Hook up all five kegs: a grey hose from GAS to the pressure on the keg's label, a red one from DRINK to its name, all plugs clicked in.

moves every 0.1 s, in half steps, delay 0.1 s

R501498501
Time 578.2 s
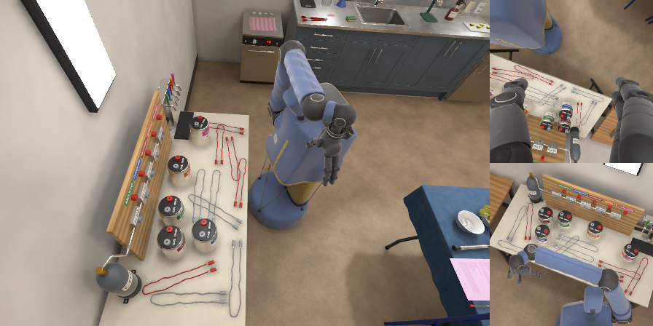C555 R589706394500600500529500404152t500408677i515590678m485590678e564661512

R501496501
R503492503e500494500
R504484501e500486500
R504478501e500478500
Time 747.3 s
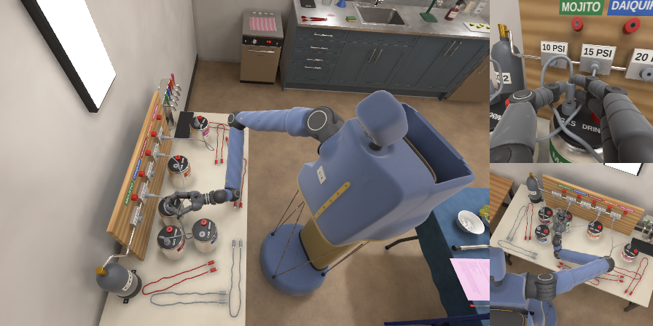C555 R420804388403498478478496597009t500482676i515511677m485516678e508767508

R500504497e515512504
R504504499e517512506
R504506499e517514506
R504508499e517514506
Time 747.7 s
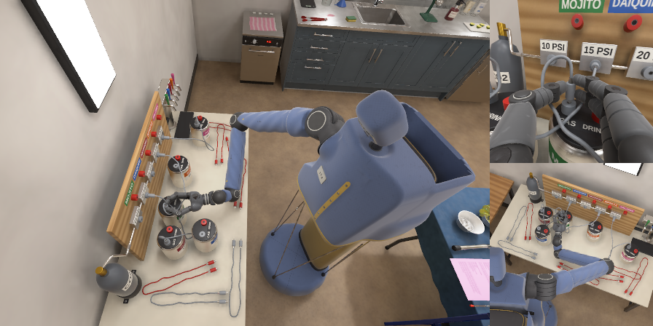C555 R420805388403498478478496597009t500482676i515511677m485516678e511770509

Re511506503
hold
hold
hold
R503508497e508508503
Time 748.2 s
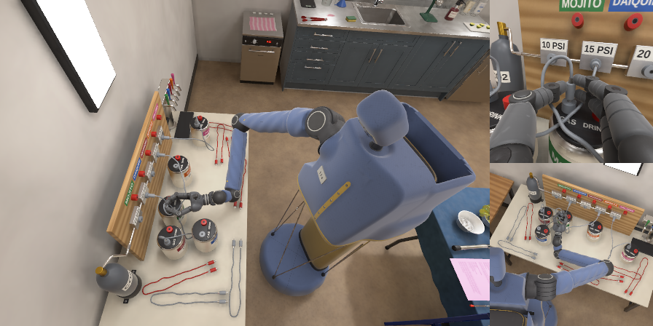C555 R420806388403498478478496597009t500482676i515511677m485516678e514772509

R503516497e516516502
R504522499e518518502
R503522500e518518502
R503522500
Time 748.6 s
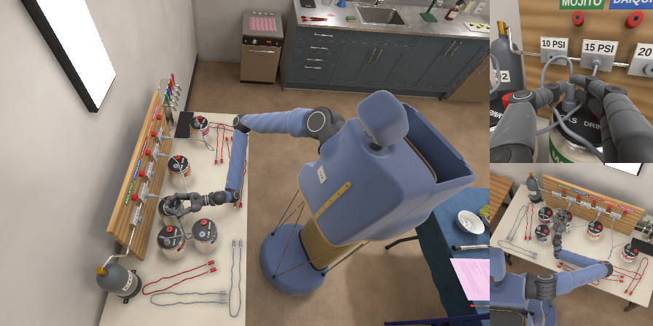C555 R420807388403497478478496597009t500482676i515511677m485516678e516774509

hold
hold
hold
hold
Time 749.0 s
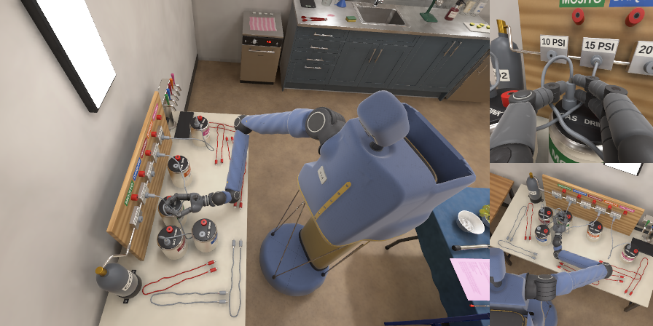C555 R420808388403497478478496597009t500482676i515511678m485516678e517776509

R504502499
R504492499
R504490499
hold
hold
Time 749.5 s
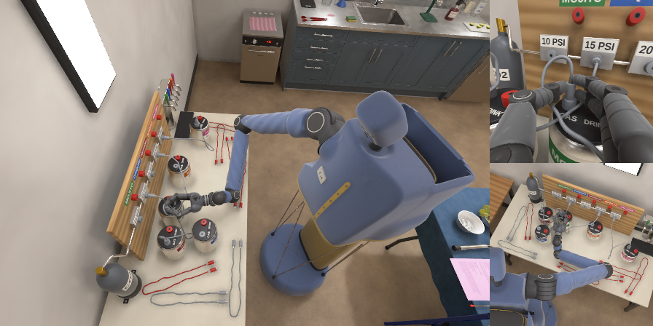C555 R420808388403498478478496597009t500482676i515511678m485516678e517776510

Rt500521490i500484492m500483492
R504494499t500510495i500495496m500493496
Rt500498500i500508500m500504500
R506496500t500493501i500512501m500508500
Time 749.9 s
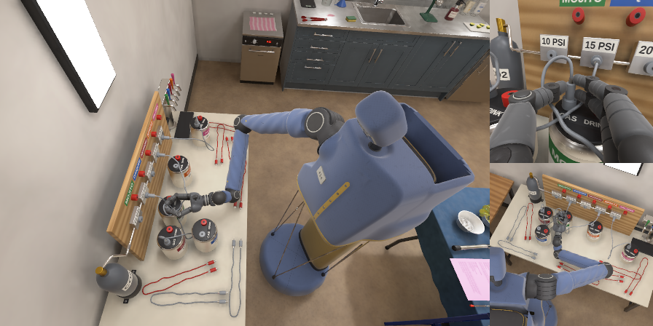C555 R420808388403498478478496597010t500481676i515512677m485516678e517776510

R511496500t500492501i500513501m500508500
R517496503t500493501i500508501m500508501e520508509
R527496505t500495501i500503500m500507501e535518513
R534496506t500499500
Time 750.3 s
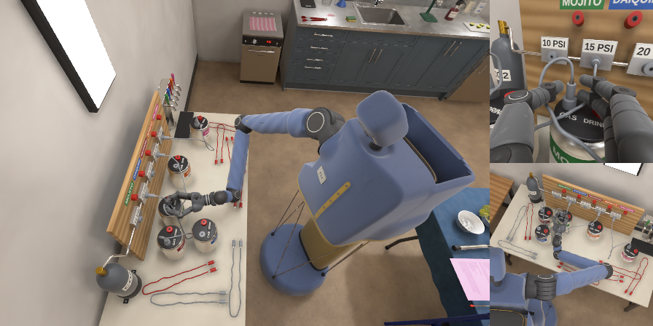C555 R421807388403498478478496597027t500474676i515524678m485523677e519776510

R527500505t500501500
hold
hold
Rt500501500
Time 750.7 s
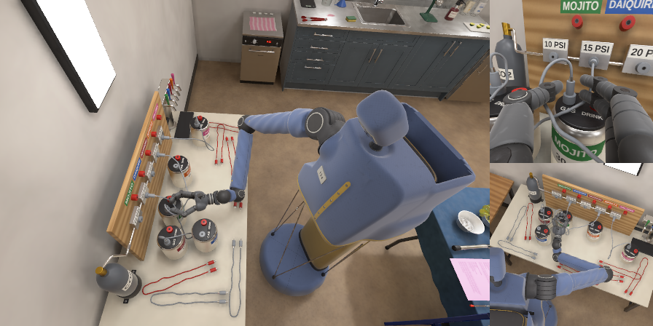C555 R426807390403498478478496597029t500474677i515525678m485526678e523778512

R504498499m500501500
hold
Rm500500501
hold
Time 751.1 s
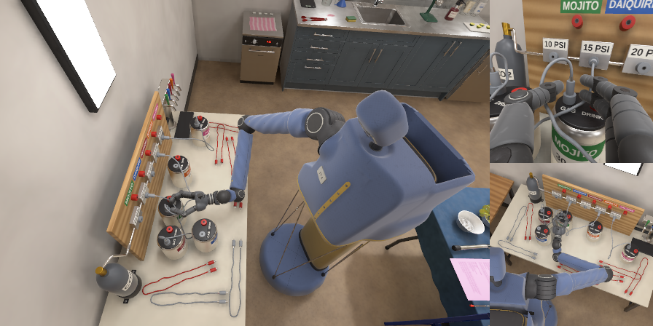C555 R426807390403498478478496597028t500475676i515525678m485526678e523778512

Rm500499500
Rm500499500
hold
R514496500e513506507
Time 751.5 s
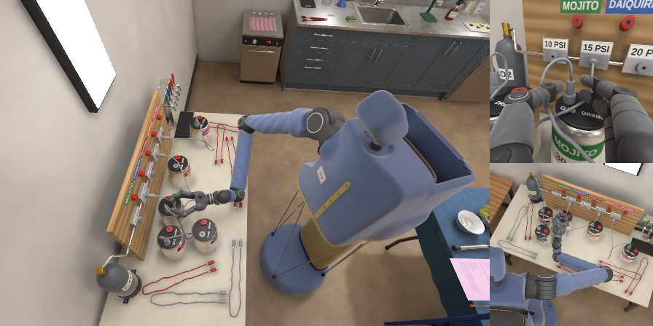C555 R426807390403498478478496597027t500475676i515525678m485525679e523778512

R538490505t500499501e542520515
R561484511e570532524
R576480515t500499500m500500499e570526527
R580482517e552512528
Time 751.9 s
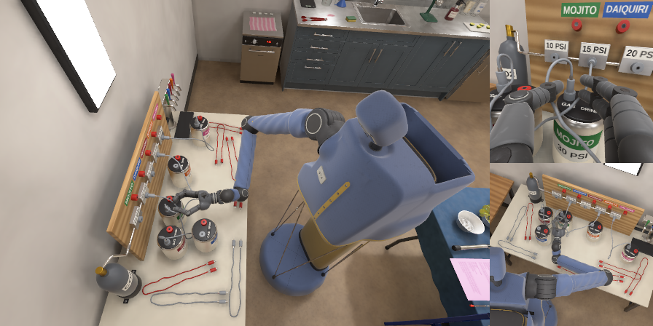C555 R432805391403498478478496597028t500474677i515525678m485524679e531782515

R583480517503496503500e539494535
R589480520508488509500e533468554
R582482518518476516500e534440578
R561490511531462523500t500501500e518404594
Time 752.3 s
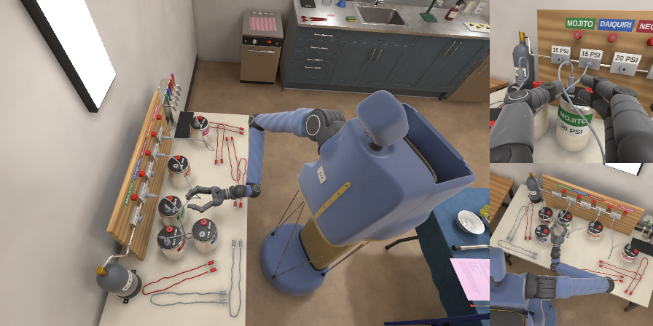C555 R450802395404497474474493596028t500474677i515525678m485524678e540781522

R541494505538450530500
R537498501540444533500
R541500499540440533500
R545500498538438536500
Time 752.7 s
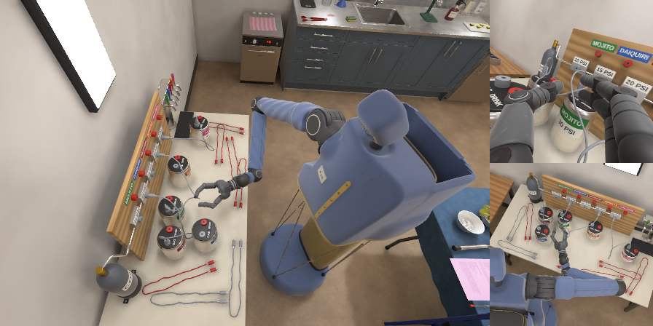C555 R461800396418490444451463579027t500475677i515525678m485524678e542760540

R545500498535438539500
R545504495533440540500
R544502494530438543500
R545504492526436544500
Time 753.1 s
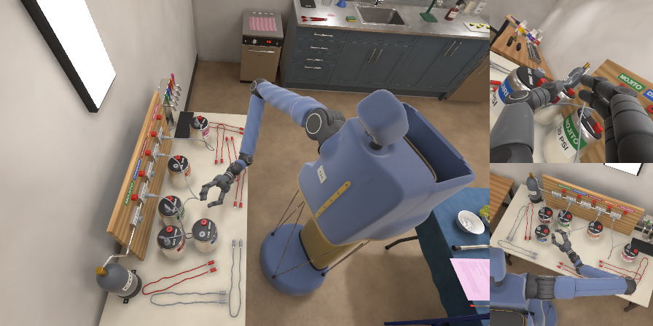C555 R470801395447490416439435546027t500475677i515525678m485524678e540739550

R545504492522438543500
R543504492519440543500e463462494
R541504491518440541500e455470485
R537504489515444538500e452474482
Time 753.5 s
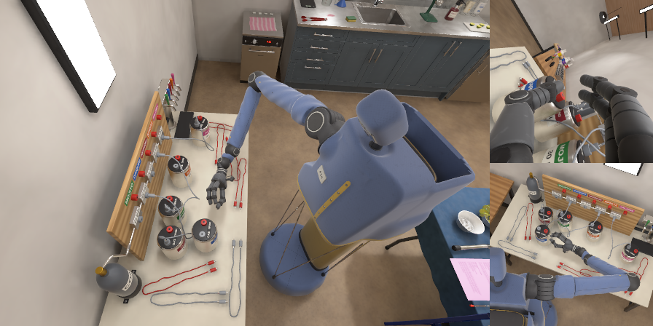C555 R481803392494497400456411505027t500475677i515525678m485524678e535729551

R534504489512448536500
R534504489511448534500
R531504489511448534500
R528504489509450533500
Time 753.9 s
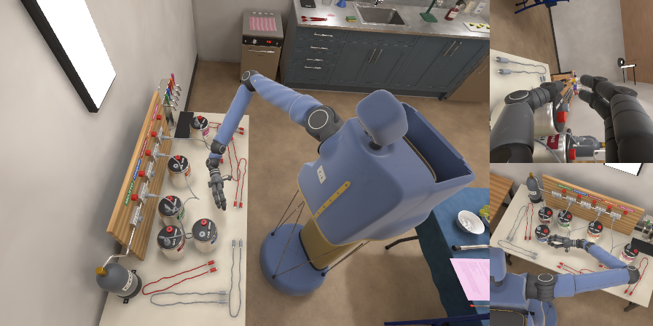C555 R490804390530509405483403486027t500475677i515525678m485524678e524726546

R530504488507450533500
R531504486507450533500
R530506485507448533500e405470425
R530508485505444534500e391462408
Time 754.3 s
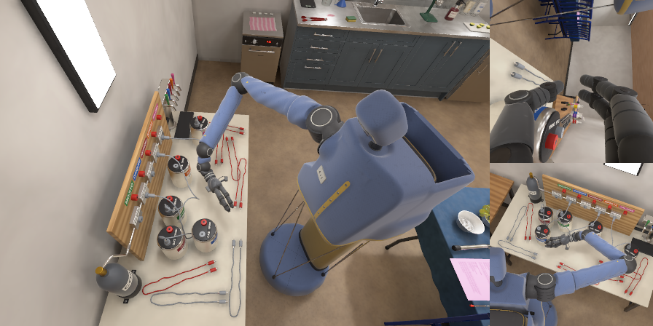C555 R496806389554521418508402481027t500475677i515525678m485524678e510723536

R530508485507440535500
R531510484505436537500
R531512481504432538500
R530514479502428540500
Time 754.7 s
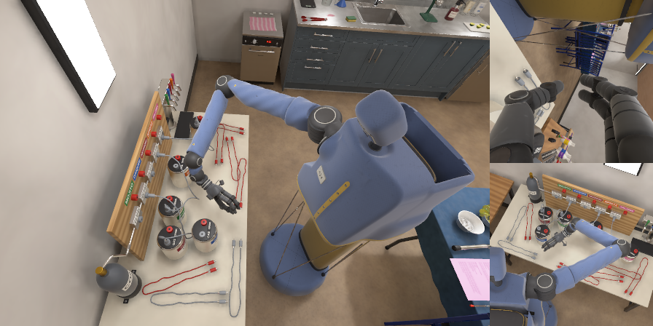C555 R503809387574539445538409488027t500475677i515525678m485524678e489715517

R529516478501426538500e404436343
R526518478497426537500e415436340
R523518478495426535500
R520520475492422535500
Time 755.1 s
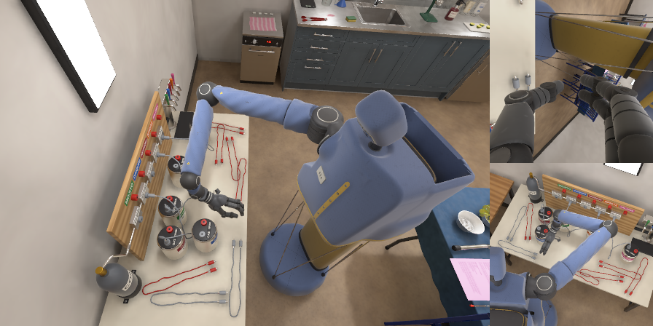C555 R510814383578562488563424519027t500475677i515525678m485524678e470704487

R516524473488420534500
R510526473485420531500
R509528472481420527500e474464358
R505530470478418524500e485466367
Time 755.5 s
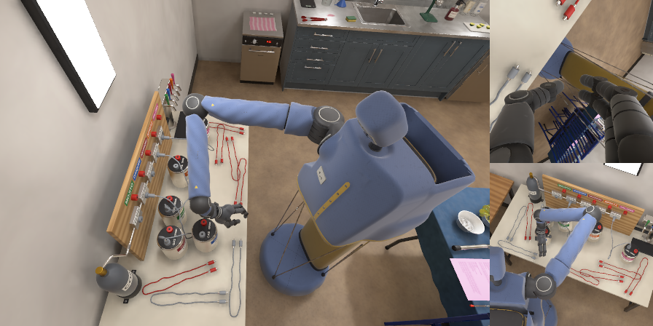C555 R513820379558578521556442560027t500475677i515525678m485524678e460696455

R503534472474416519500
R499534470471414514500
R498536472472412511500
R495538472470410507500
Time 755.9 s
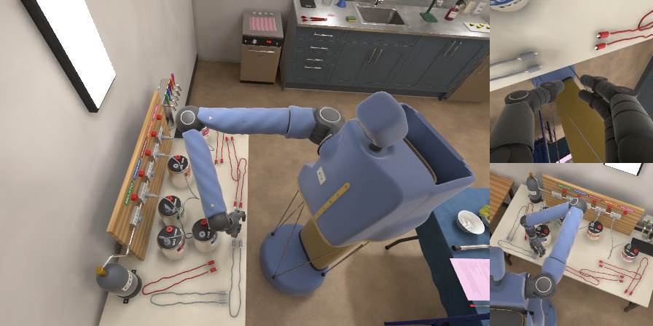C555 R512828373529590533514462592027t500475677i515525678m485524678e458691430

R493538470470408501500
R492540472470408498500
R491540473472408497500
R490538479472412497500
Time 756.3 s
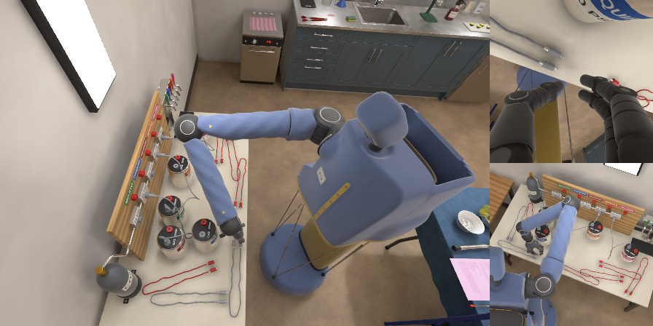C555 R510837367508596525451482585027t500475677i515525678m485524678e458691421

R493534482473416495500
R495532489476420495500
R494530491477422497500
R494526494479426495500
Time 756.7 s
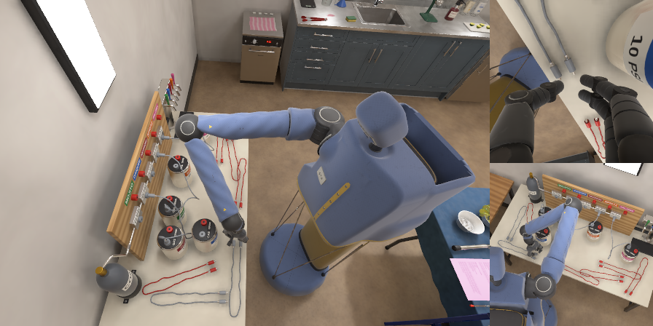C555 R507845363500600510409496541027t500475677i515525678m485524678e458695425

R499514496486452497500
R500504497
hold
hold
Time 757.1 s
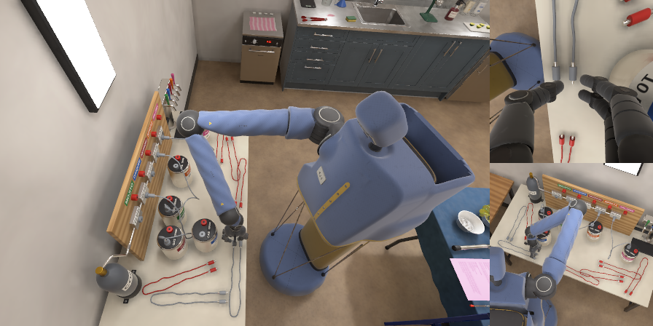C555 R506849361500600500400500507027t500475677i515525678m485524678e458697432

R503498500500500500500
hold
R501504496500498500500
R499516487500496500500
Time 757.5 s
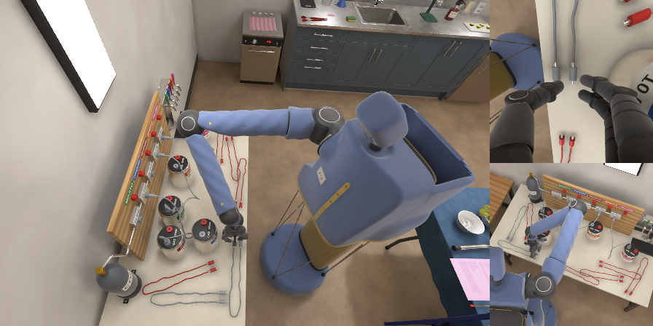C555 R506849361500600500400500507027t500475677i515525678m485524678e458697433

R498526477500494500500e500518480
R498530475500492500500e500520477
R496528479500494500500e502520482
R499528490
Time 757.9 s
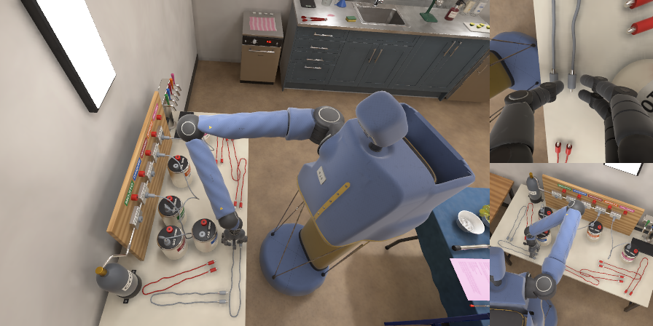C555 R506853358500600500400500503027t500475677i515525678m485524678e458700428

R503524497
R503520500
R501514499
hold
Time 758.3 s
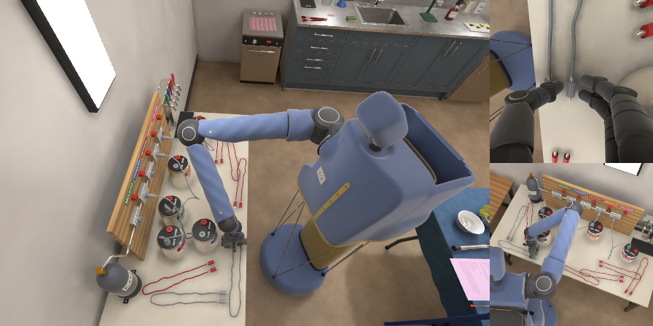C555 R505860357501600500400501501027t500475677i515525678m485524678e458704427

R504500499
hold
hold
R501500499t500505500i500496500m500496500
